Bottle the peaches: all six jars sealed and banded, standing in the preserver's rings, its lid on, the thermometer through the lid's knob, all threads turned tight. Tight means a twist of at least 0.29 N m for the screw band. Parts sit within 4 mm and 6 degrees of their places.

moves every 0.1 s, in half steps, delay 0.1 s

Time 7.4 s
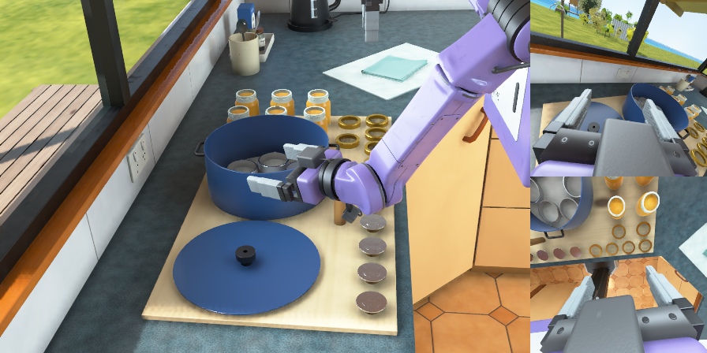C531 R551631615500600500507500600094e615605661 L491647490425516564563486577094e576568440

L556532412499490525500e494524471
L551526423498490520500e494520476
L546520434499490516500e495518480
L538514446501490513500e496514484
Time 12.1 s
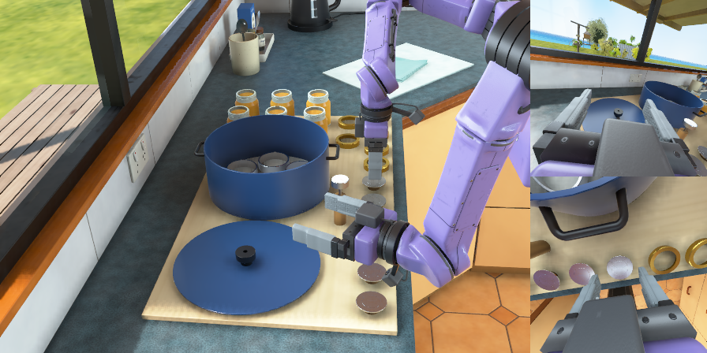C531 R548693562500600500516500599069e570608638 L506656467417500556556500583094e574575432

R496534505
R497544503
R497544503
R499536502
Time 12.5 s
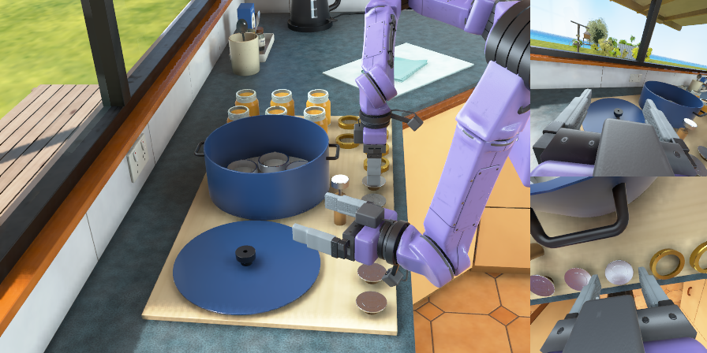C531 R548698563500600500516500599069e570610638 L506656467417500556556500583094e574575432

hold
R500510500
hold
hold
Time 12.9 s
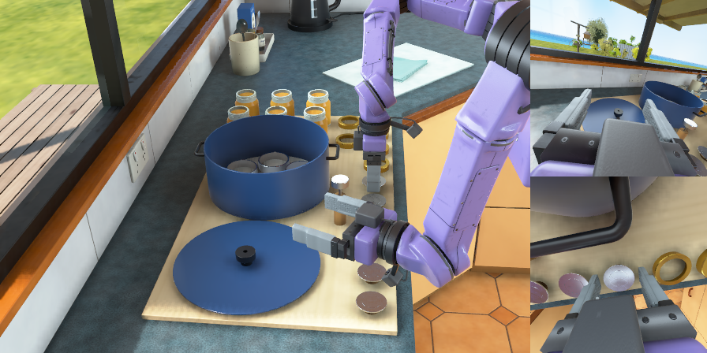C531 R547701563500600500516500599069e569612637 L506656467417500556556500583094e574575432

hold
R500500500500500500473
hold
hold
hold
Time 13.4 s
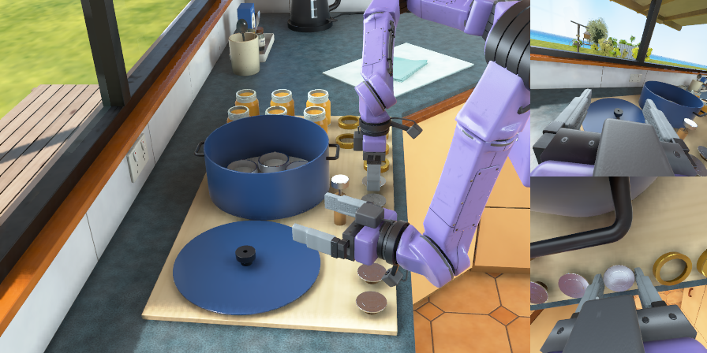C531 R547702563500600500516500599054e569612637 L506656467417500556556500583094e574575432

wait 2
R500484500
R500466500e507488504
R499430504e519470514
R494402513e529460521
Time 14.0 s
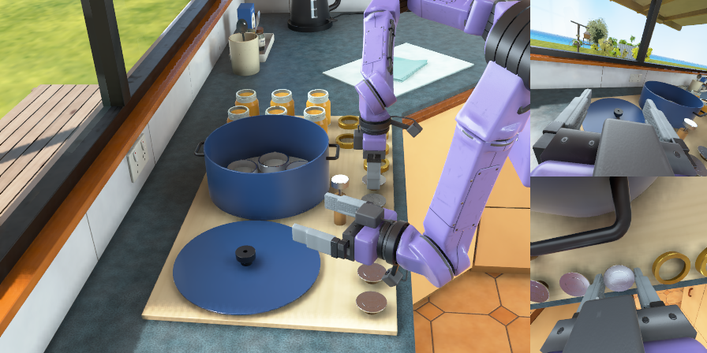C531 R547699563500600500516500599054e570611638 L506656467417500556556500583094e574575432

R481388536e548452536
R465390565e561464549
R447408597
R433426620
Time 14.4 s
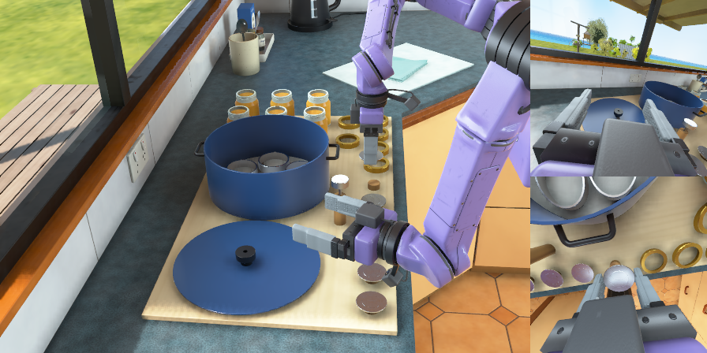C531 R545684567500600500516500599054e576605642 L506656467417500556556500583094e574575432

R423448638
R419464645e560518544
R419476647e546524534
R418484649e538524527
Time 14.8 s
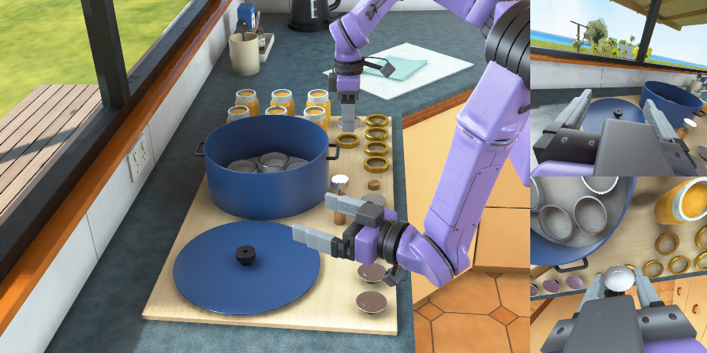C531 R532673590500600499515501599054e589606653 L506656467417500556556500583094e574575432

R417490651e522520517
R417494653e512514510
R417498653e503516505
R417498651
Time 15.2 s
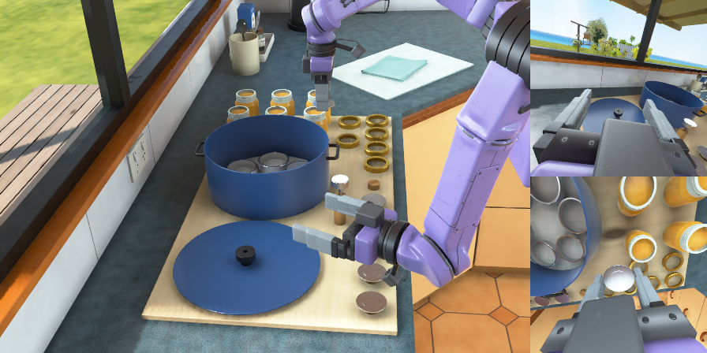C531 R519671614501600499515501599054e592609655 L506656467417500556556500583094e574575432

R417498651
R418498649
R422502644
R430508630
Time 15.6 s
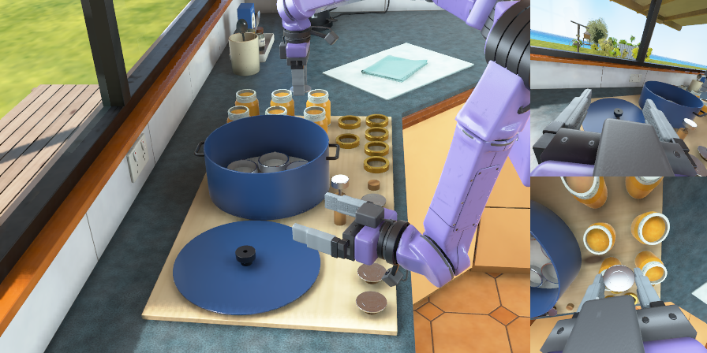C531 R506671637501600499515501599054e587610652 L506656467417500556556500583094e574575432

R447518599e455522475
R465524565e470520481
R482522532
R492514514
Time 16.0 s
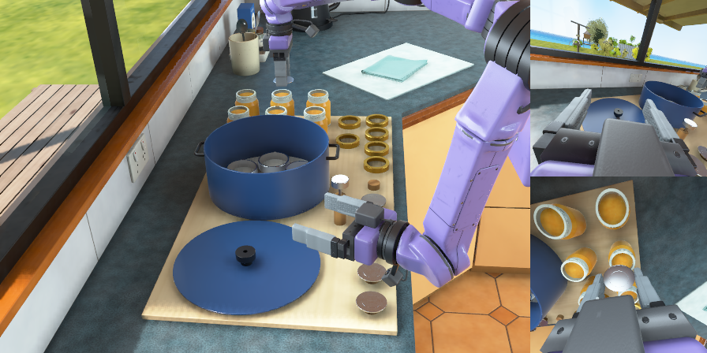C531 R498673652500600499516501599054e581613649 L506656467417500556556500583094e574575432

hold
hold
hold
hold
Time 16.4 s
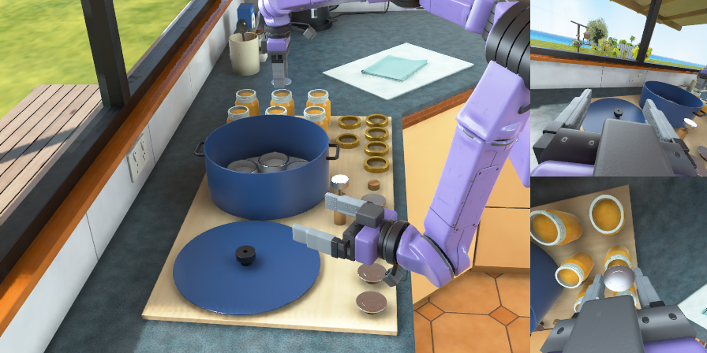C531 R497674654500600500516500599054e581613649 L506656467417500556556500583094e574575432

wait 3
R500506500
R500514500
R500528500
R499536498
R499536498
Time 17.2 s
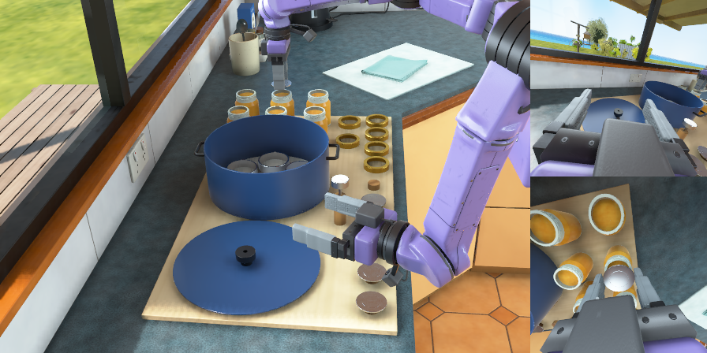C531 R497677654500600500516500599054e580614649 L506656467417500556556500583094e574575432

R501530498
hold
R502508501500500500514
hold
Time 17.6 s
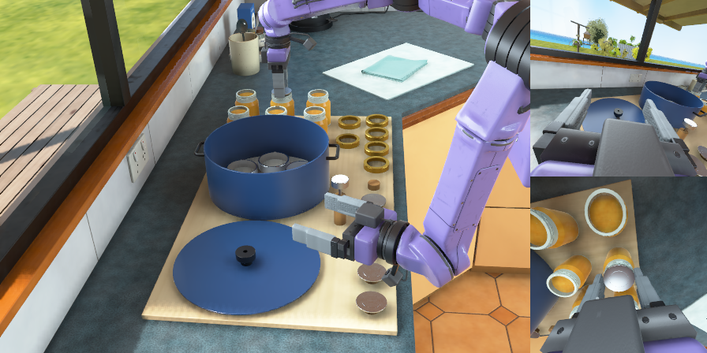C531 R497682653500600500516500599054e580615648 L506656467417500556556500583094e574575432

hold
hold
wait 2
R500486500
R501470498
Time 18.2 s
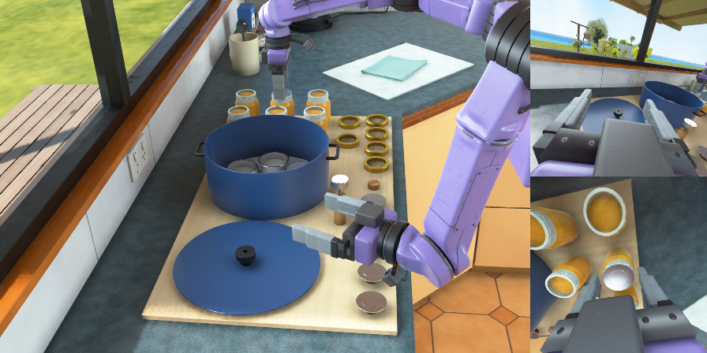C531 R497681653500600500516500599068e580615648 L506656467417500556556500583094e574575432

R503440490
R510418478e517472507
R524416444500498500500e527468514
R540430410e536476521
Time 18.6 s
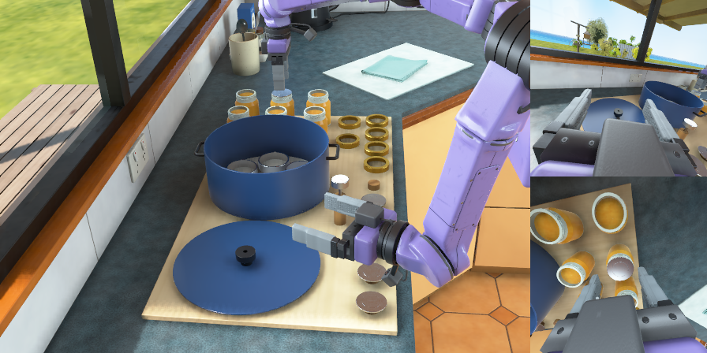C531 R498673652500600500516500599068e581612649 L506656467417500556556500583094e574575432

R553458378500496500500
R560480361
R562498354
R565510352499498498500
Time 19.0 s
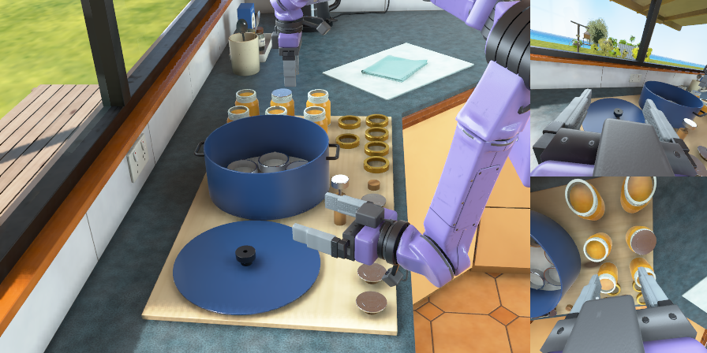C531 R506665633499600501514500599068e587608652 L506656467417500556556500583094e574575432

R565516352499496498500e501490498
R565518352e491494493
R565520352
R566520350498496499500
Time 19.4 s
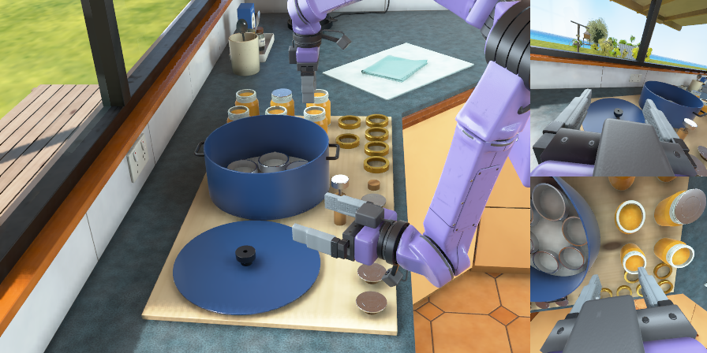C531 R517668607500600501512499599068e588606652 L506656467417500556556500583094e574575432

R566518350
R566518350498496499500e453480460
R563520352e445480451
R563524352499496498500e439482443
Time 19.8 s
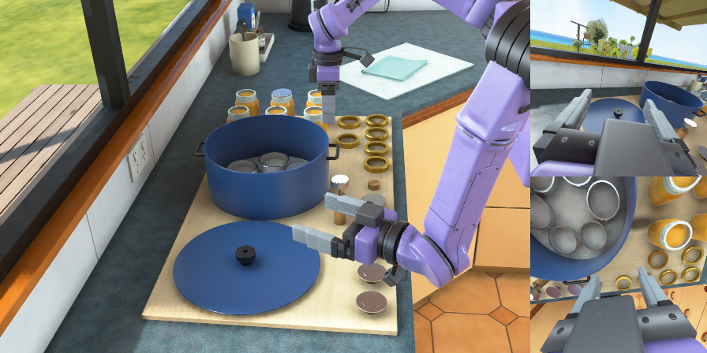C531 R527671584500600501510499599068e581602646 L506656467417500556556500583094e574575432

R562530354e432484431
R564538354498496499500e429488420
R563550358e428496411
R559562365498496499500e429506407
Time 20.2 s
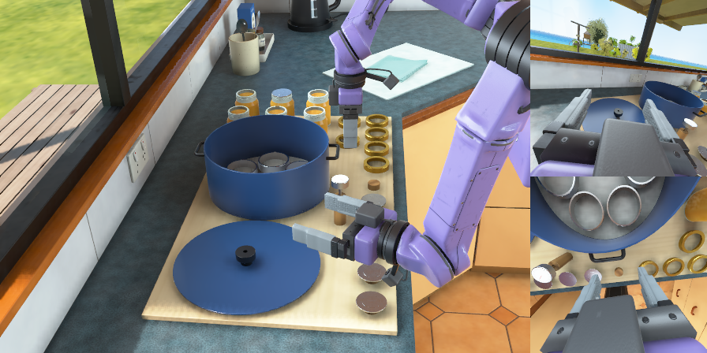C531 R537676561500600501509499600068e570600634 L506656467417500556556500583094e574575432

R552578384e434522411
R541588408e443534421
R527582441498498499500e460538445
R514564466e474532466
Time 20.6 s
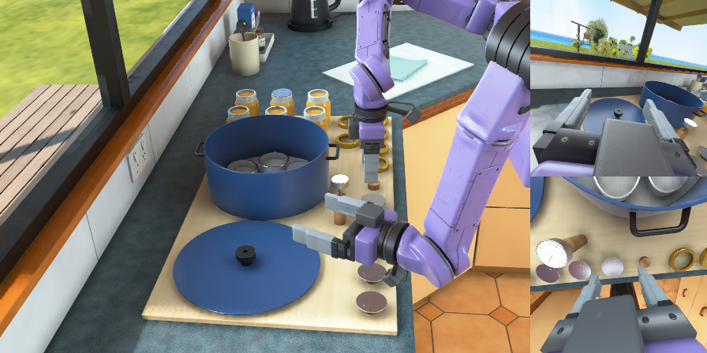C531 R543687546500600501507499600068e562602623 L506656466417500556556500583094e574575432

R506538487e488520484
Re495512495
hold
hold
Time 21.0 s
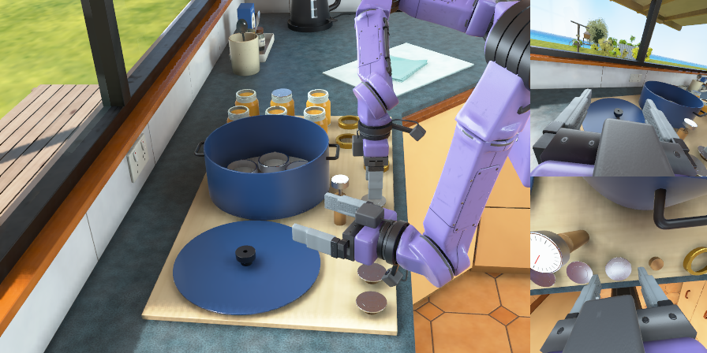C531 R545693543500600500507500600068e559606619 L506656467417500556556500583094e574575432

hold
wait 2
R500508500
R500516500
R498532499
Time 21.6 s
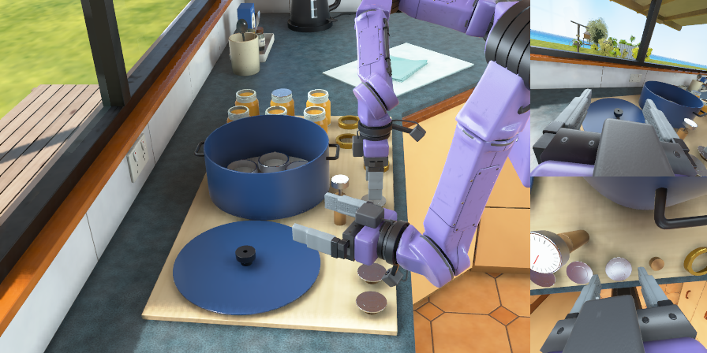C531 R544694543500600500507500600068e559607619 L506656467417500556556500583094e574575432

R498542499
R498544499
R500534500
R500520500
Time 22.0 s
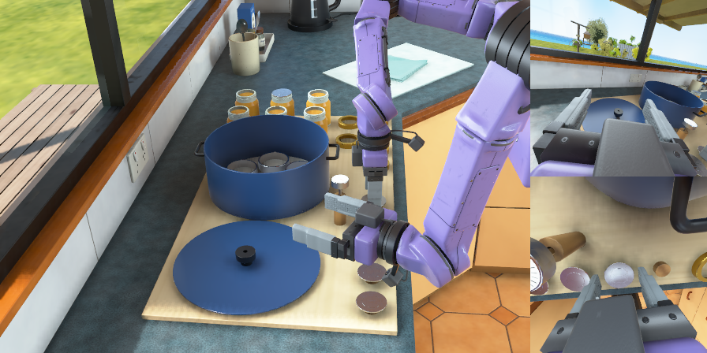C531 R544700543500600500507500600068e558610617 L506656467417500556556500583094e574575432

Re499514504
hold
hold
hold
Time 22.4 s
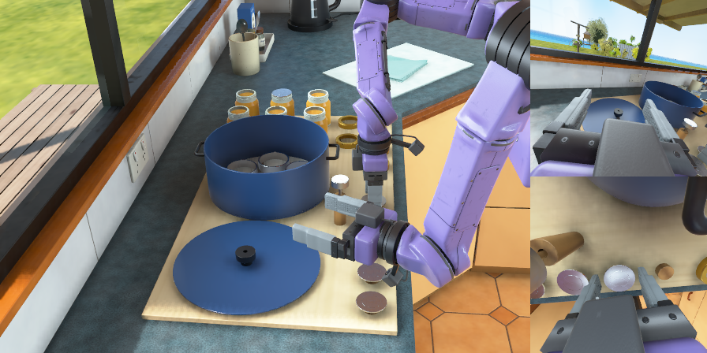C531 R544702543500600500507500600068e558611618 L506656467417500556556500583094e574575432

R500500500500500500475
hold
hold
hold
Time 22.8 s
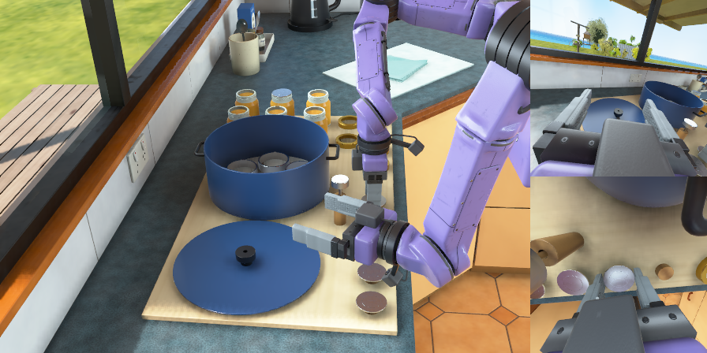C531 R544702543500600500507500600053e557612618 L506656467417500556556500583094e574575432

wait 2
R502486501
R499468502
R498432506
R492402512e523444523
R480384534e535442543
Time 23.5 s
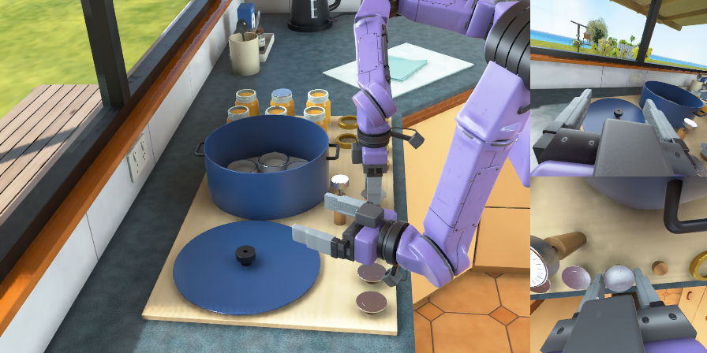C531 R544693543500600500507500600053e559606620 L506656467417500556556500583094e574575432

R465382559e546450559
R448396589e556464574
R433414610e559480579
R423436626e559498579
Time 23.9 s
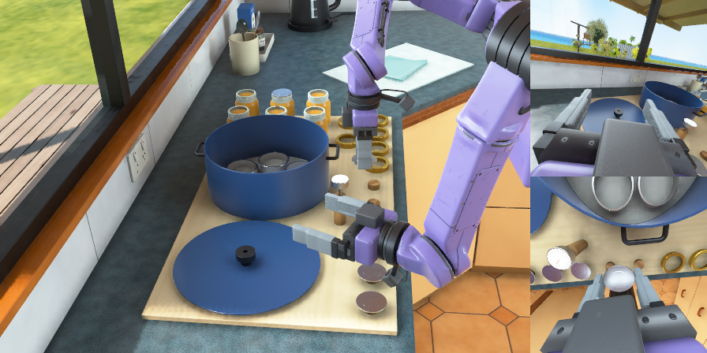C531 R537676555500600500507500600053e567600630 L506656467417500556556500583094e574575432

R418452635e554508572
R414466640e549516562
R413476644e543518552
R413484644e535524543
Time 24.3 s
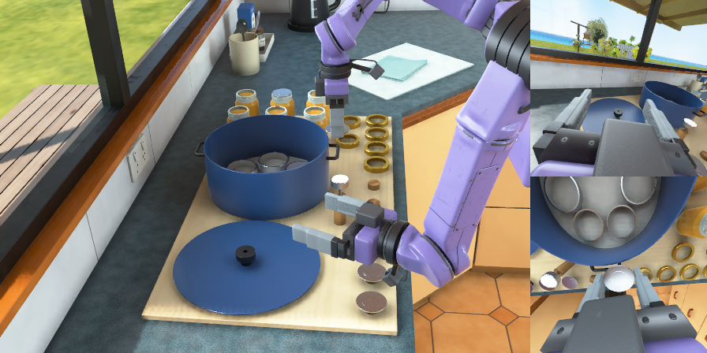C531 R524669576501600499507501600053e576601641 L506656467417500556556500583094e574575432

R413488646
R413490646
R413492646
R413496644e498522506
